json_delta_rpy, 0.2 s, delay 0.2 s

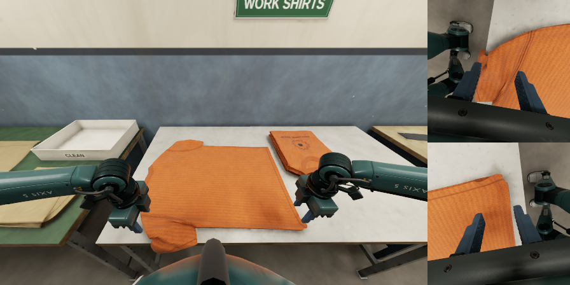R 348 -292 903, -1 0 -100, -100 -1 1, 44. L 319 222 915, 0 0 -100, 100 -1 0, 51. Base. Head 0 38. Camera 115 0 1373, 79 0 -61, 0 -100 0

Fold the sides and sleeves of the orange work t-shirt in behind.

{}
